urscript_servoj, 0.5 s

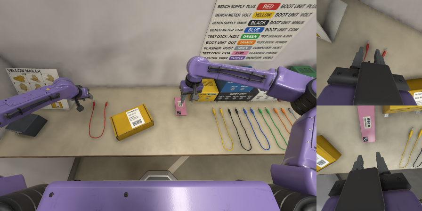R joints 103 41 71 101 -54 -94 79, 503 -152 174, 0 0 -100, 11 -99 0, 40. L joints 104 71 55 97 -95 -56 64, 574 433 101, 45 10 -89, 22 -98 0, 34. Torso joints 802. Base. Head 0 56. Camera 120 0 686, 56 0 -83, 0 -100 0
servoj([1.8064, 0.7129, 1.2457, 1.7636, -0.9372, -1.6411, 1.3854]) # right
rq_move(146) # right
servoj([1.8220, 1.2449, 0.9564, 1.6994, -1.6547, -0.9757, 1.1114]) # left
rq_move(162) # left
set_torso([0.802])
set_base([0.000, 0.000, 0.0000])
set_head([-0.0009, 0.9779])

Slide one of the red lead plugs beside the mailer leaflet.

servoj([1.8056, 0.7120, 1.2458, 1.7614, -0.9365, -1.6412, 1.3843]) # right
servoj([1.6514, 1.0780, 0.9008, 1.4723, -1.6837, -0.7101, 1.0093]) # left
set_base([0.000, 0.000, 0.0002])
set_head([-0.0026, 0.9770])
